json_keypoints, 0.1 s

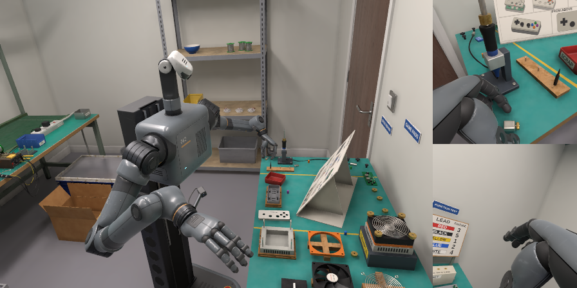R 499 -418 360, 68 -2 -74, 66 -42 62, 96, tips 17 -13 122, 29 106 123, 6 107 125, -18 107 121. L 185 652 15, -2 -47 -88, -98 -17 11, 20, tips 17 -20 123, 26 -70 124, 6 -44 75, -13 -41 67. Base. Camera 759 -889 910, -46 77 -44, 87 48 -8
{"right": {"points": [417.3, -415.7, 448.0, 460.3, -394.0, 323.7, 537.0, -442.7, 395.9], "thumb": [16.9, -12.7, 121.9], "index": [29.1, 106.0, 123.5], "middle": [5.6, 107.0, 124.6], "ring": [-18.0, 106.8, 121.1]}, "left": {"points": [187.8, 708.0, 120.6, 165.5, 648.4, 16.9, 204.9, 655.2, 12.4], "thumb": [17.2, -20.2, 123.5], "index": [25.6, -70.1, 124.5], "middle": [5.6, -43.7, 75.5], "ring": [-13.1, -40.5, 67.1]}, "base": [0.0, 0.0, 0.000]}

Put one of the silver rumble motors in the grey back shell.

{"right": {"points": [418.0, -413.6, 448.9, 460.9, -392.1, 324.5, 537.6, -440.7, 396.8], "index": [29.1, 105.9, 123.5]}, "left": {"points": [183.3, 708.9, 119.5, 158.5, 649.2, 16.3, 199.5, 656.3, 10.8], "thumb": [17.1, -20.3, 123.5], "index": [26.6, -74.5, 125.3], "middle": [5.6, -43.6, 75.5], "ring": [-13.1, -40.5, 67.2]}, "base": [0.0, 0.0, 0.001]}
